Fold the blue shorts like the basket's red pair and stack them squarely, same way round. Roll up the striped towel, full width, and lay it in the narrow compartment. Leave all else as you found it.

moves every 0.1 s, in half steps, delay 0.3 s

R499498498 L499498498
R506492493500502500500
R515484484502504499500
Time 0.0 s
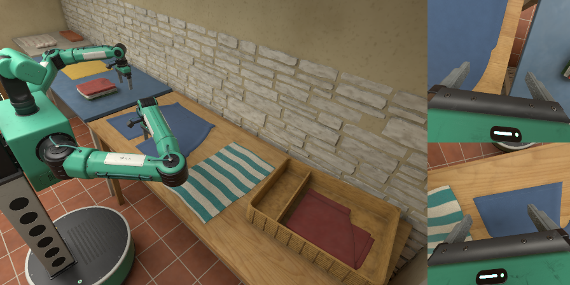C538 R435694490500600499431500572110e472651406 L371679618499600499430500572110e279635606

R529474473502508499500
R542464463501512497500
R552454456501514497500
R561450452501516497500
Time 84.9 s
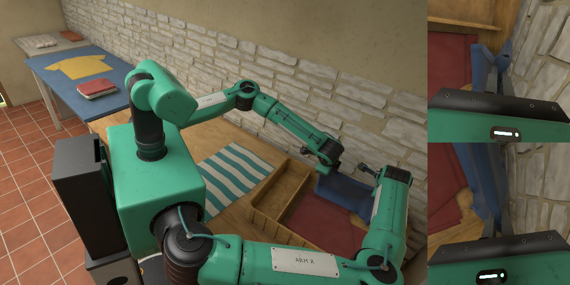C538 R667680409536582544552443564010e591635310 L628680440536582544552443564007e536611471

R464510460497500504500 L464510460497500504500e504502489
R466514465495500504500 L466514465497500504500e504502489
R469518466 L469518466495500504500e506508489
R471522467495500503500 L470524468
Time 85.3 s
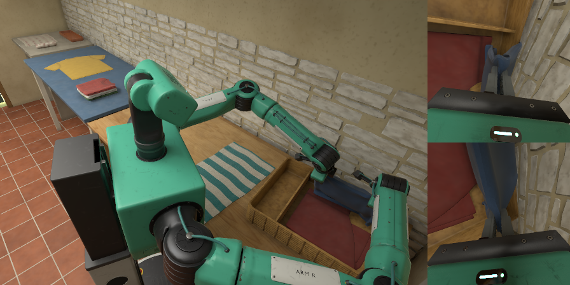C538 R660682400535583543552445565010e589636300 L621682431535584542553445565007e536611471

R470526468495500504500 L470528468495500504500
R473526471495500504500 L472528473
R477526475 L476526476495500503500
R481522482496500502500 L480522481
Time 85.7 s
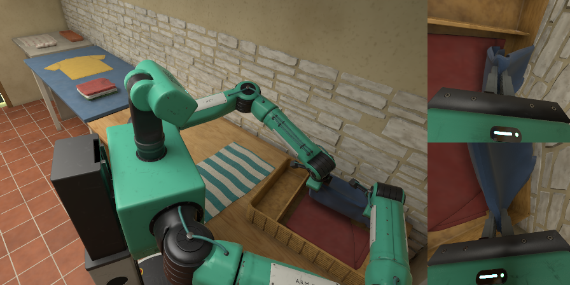C538 R654687393533586540554448567010e587637292 L615687424532585540554448566007e537612469

R485514487 L485514487
R492506493 L490506493
R496500497
L496498502
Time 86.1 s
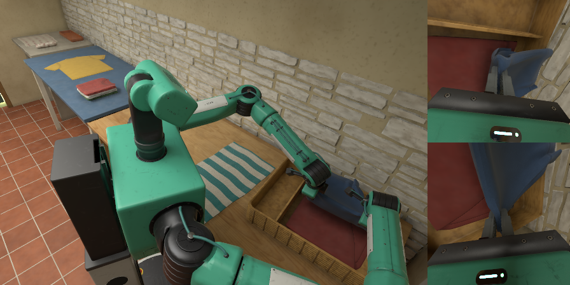C538 R650693388531587538555451568010e585639287 L611693419531587538555451568007e538615468

hold
hold
hold
hold
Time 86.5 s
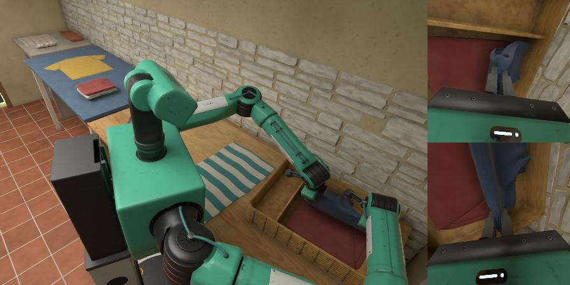C538 R649694387531587538555451568010e585639286 L610693419531587538555451568007e538616468

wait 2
R494502496498500501500e502496504 L494502496499500503500
R489506492 L490506493
R487512486498500501500 L485512487496498502500
R483518483496500502500 L482518484496498502500
R480522481495500504500 L480522481496500502500
R478524477495500504500 L479524479496500502500
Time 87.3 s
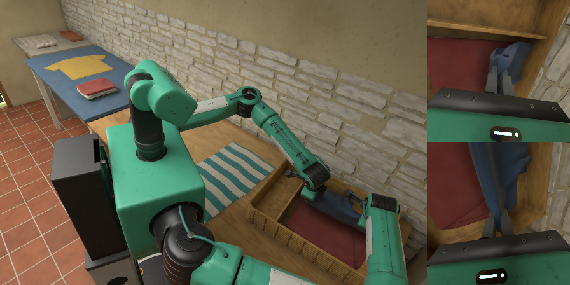C538 R649694386531588537555452568010e585638285 L610694418530588537556452568007e538616467

R478524477497500504500 L478524477495500504500e506516489
R478524477496500502500 L478524477495500504500e506516489
R478524477495500503500 L478524477495500504500e504514489
R478524477495500504500 L476526478495500503500e505522491
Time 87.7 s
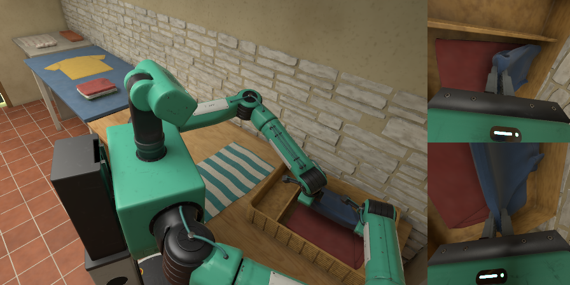C538 R645699382528589535556455569010e583640282 L606699414529589535556454569007e539619467

R478526477495500504500 L476526478495500503500e505522491
R478524477495500503500 L478524477495500504500
R478526477495500503500 L478524477495500504500
R478524477495500504500 L478524477495500504500
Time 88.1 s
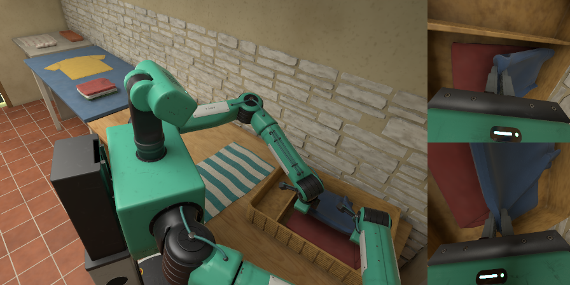C538 R641705377526591533557458571010e582641278 L602705409526591532557458571007e540622465

R479522479495500504500 L478522477495500503500
R482518480495500503500 L480520481495500503500
R483514483495500503500 L484514485
R488508488 L486508489497500504500
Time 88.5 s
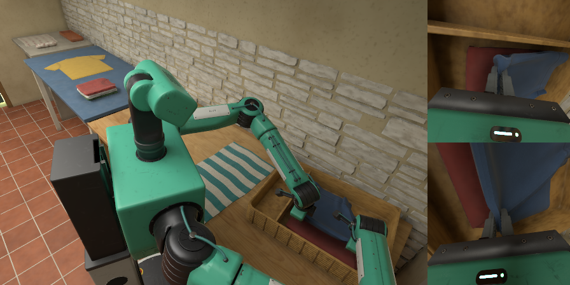C538 R637711372524592530558462572010e580643275 L598711404523593530558462572007e541626463

R493504494 L490504493
hold
hold
hold
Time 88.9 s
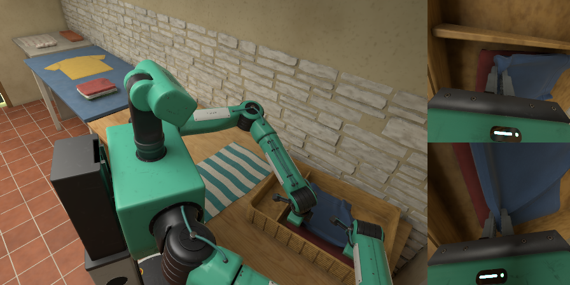C538 R634714369522594527559465573010e579643273 L595714400522594527559465573007e541629462

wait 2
R493498494 L494498496
R489500490498500501510 L489500492498500501514
R489498492497500504500 L489498492
R494496496497500504526 L491496495496500502539
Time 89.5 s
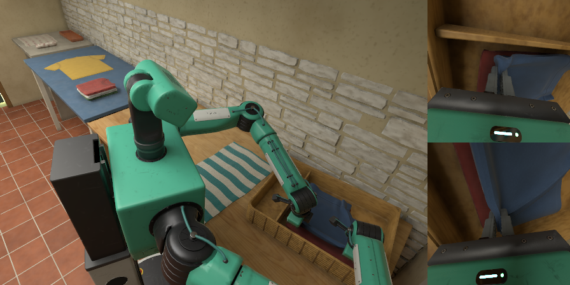C538 R634715368522594527559465573010e579643273 L595715400521594527559465573007e541629462

R495490498494500505500 L494492496492500506500
R494486496490500507515 L494486496489500510540
R492470497487500510500 L494470496487500510524
R491456495485500511504 L491454495485500511509
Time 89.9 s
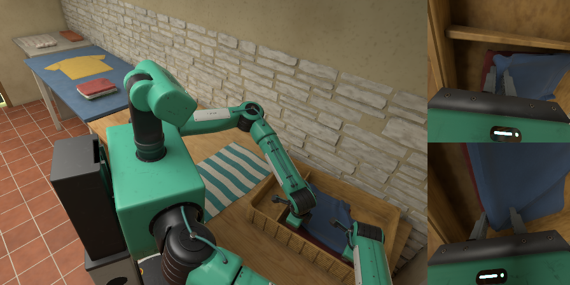C538 R633715366520595525560468573046e578643272 L594714398520595525560467573022e541629462

R495432498485500511500e509484515 L495434498485500511500e492476521
R498418501485500511500e518458529 L497420504485500511500e491468524
R502408508485500511500 L502410508487500510500e490466522
R507402515487500510500 L507404515489500510500
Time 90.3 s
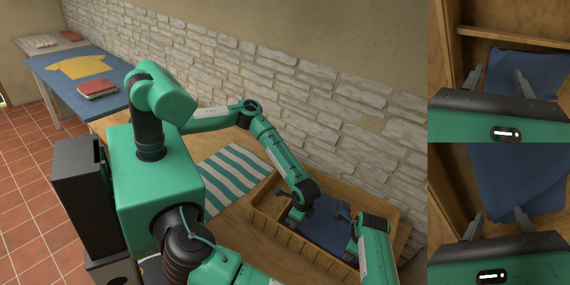C538 R632708365513598516561479576060e580640275 L593707397513598516562480576061e540629465

R508410518491500509500 L510408517491500509500
R512416516492500506500 L512416516492500506500
R509432515493500503500 L509434514494500505500
R508448512495500503500 L506450513
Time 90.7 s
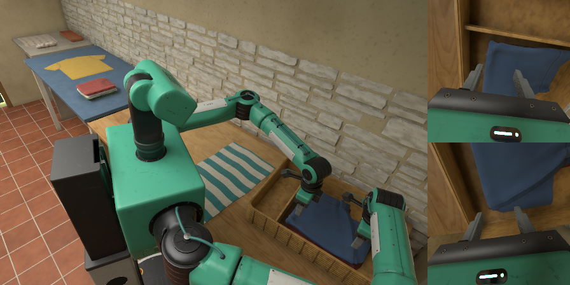C538 R633689367505600507563491577060e584631281 L594689399505600507563491577061e538621470

R503472507 L502474508498500501500
R499490503
hold
L498498501
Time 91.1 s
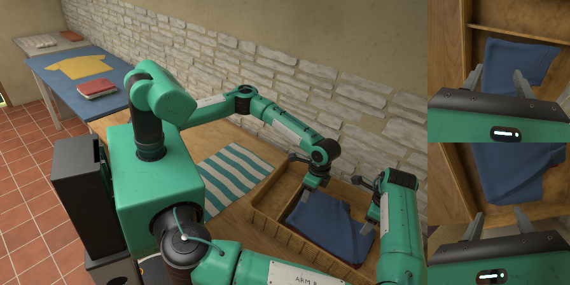C538 R636676370502600503563496578060e586625288 L596676402502600503563496578061e536617473

B499500501
B494503509
B485507523
B474512540
B464516554
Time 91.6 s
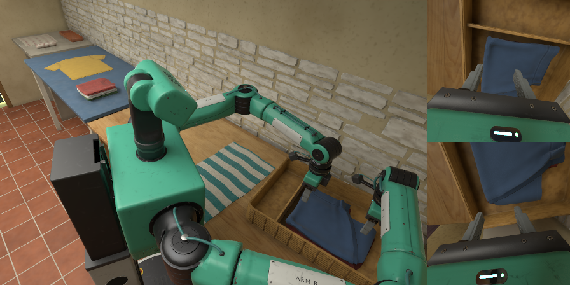C538 R636676370502600503563496578060e586624289 L596676402502600503563496578061e536616473

B457519564
B454520569
B454520570
B458519564
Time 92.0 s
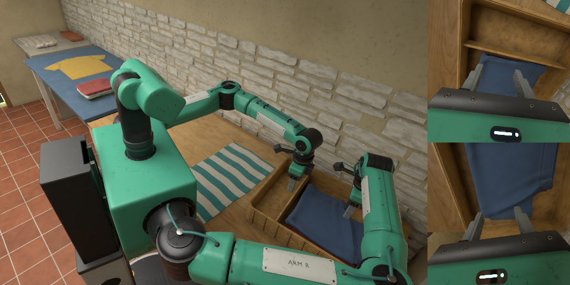C538 R624676390502600503554496584060e583624303 L582676417502600503554496584061e514616482

B464516555
B473512541
B483507526
hold
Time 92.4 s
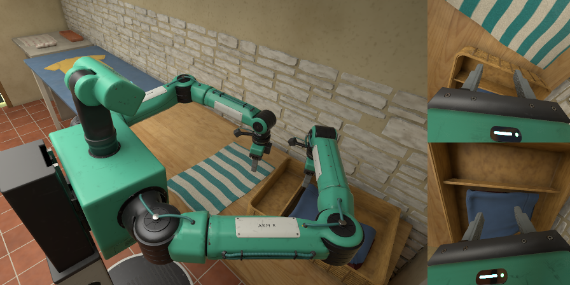C538 R596676423502600503537496593060e573624330 L549676442501600503537496593061e470616491

hold
hold
hold
hold
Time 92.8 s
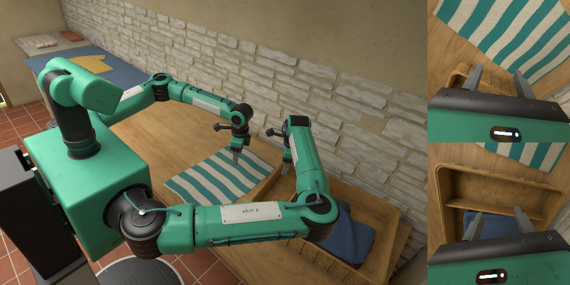C538 R582675435502600503529496596060e568624341 L534675450502600503529496596061e452616493

hold
hold
hold
hold
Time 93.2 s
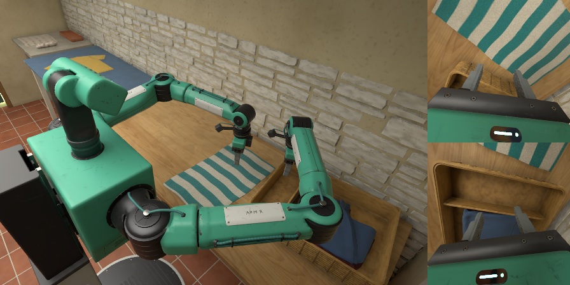C538 R583676435501600504529496596060e568624341 L535676449501600503529496596061e452616493

hold
L485498505500494500500
L472500511501486502500
L457502518502480504500
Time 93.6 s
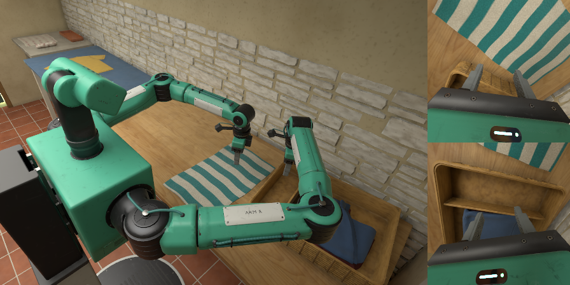C538 R583676435501600504529496596060e568624341 L535676449501600503529496596061e452616493

L446502521503474505500
L437502525503466505500
L431504528503464505500e462492531
L429506528503462505500
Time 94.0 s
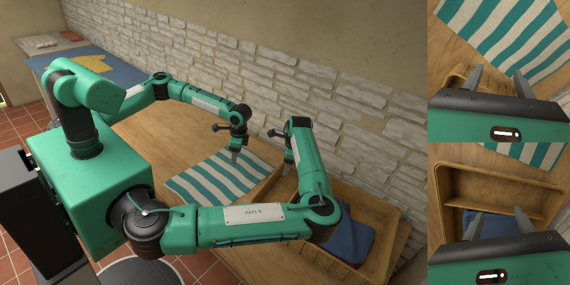C538 R583676435501600504529496596060e568624341 L530676451499600504521496598061e449616496

L430506526503462507500
L434506524503462507500
L438506522503462507500
L439508520501462506500
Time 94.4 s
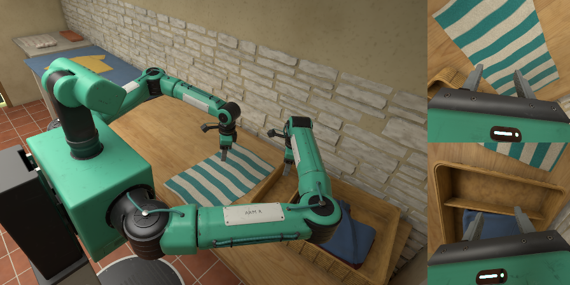C538 R583676435501600504529496596060e568624341 L517677457494600505496494600061e441614503

L440508517501464506497
L441508516503464507500e468496517
L447508514503464507500
L451508508501462506500
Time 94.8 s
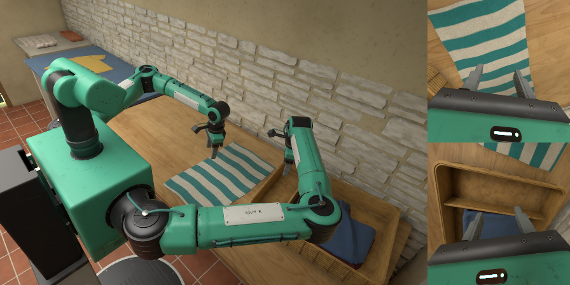C538 R583676435501600504529496596060e568624341 L504679462488599505469491595061e432614509

L453510504498464505500
L459510502490466502500
L460512499484466499500
L461512496481466498500
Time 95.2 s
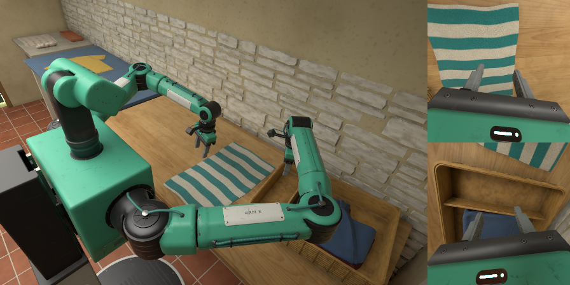C538 R583676435501600504529496596060e568624341 L493681464482598503445488583058e424614512

L461512496479468499500
L463512495479468499500
L464512495479468499500e440522519
L464514495481468498500
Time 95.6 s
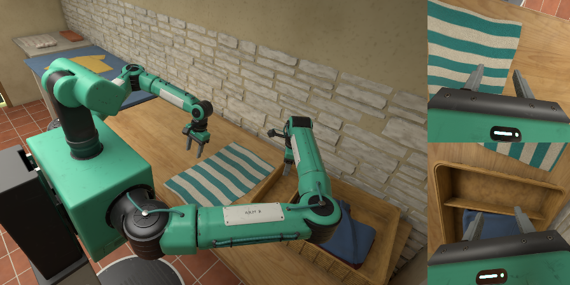C538 R583676435501600504529496596060e568624341 L485684464483598489426495567058e414618517

L467514496481468498500
L467514496479466499500
L467514496479466497500
L469514495480468496500
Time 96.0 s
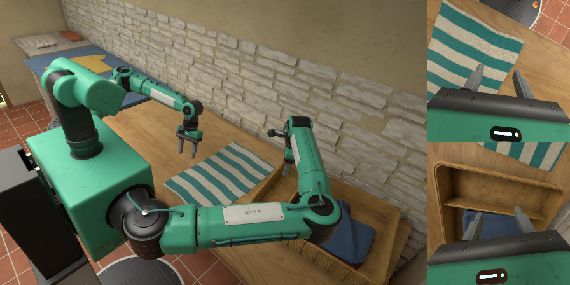C538 R583676435501600504529496596060e568624341 L478687464489595472412504548058e401623522

L470516492481468498500
L472516493479468499500
L472516493479468499500
L472516493481468498500
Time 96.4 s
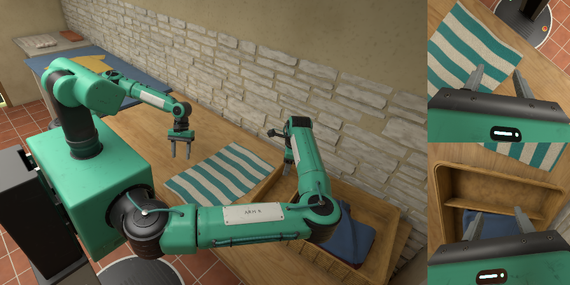C538 R583676435501600503529496596060e568624341 L471690463500590457404511524058e386629524

L474518492481468498500
L475518494481468498500e439514491
L477518493481468498500
L479518492479466499500
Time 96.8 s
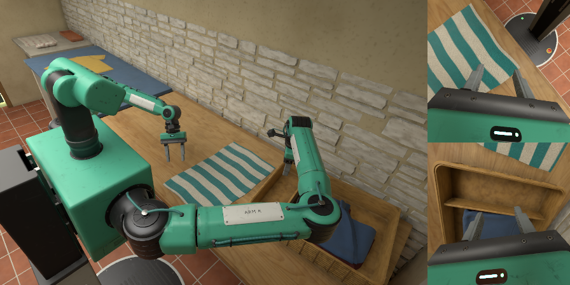C538 R583676435501600503529496596060e568624341 L466694461512583446401514499058e372635523

L480518490479468497500
L482520491480468496500
L482520489481468498500
L483520488479466499500
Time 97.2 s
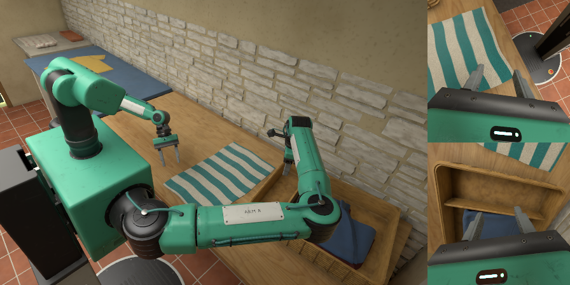C538 R583676435501600503529496596060e568624341 L461698460527575439405513473058e359638521

L486520489481468498500
L487520491481470498500
L489516490484474499500
L491512491488480499500
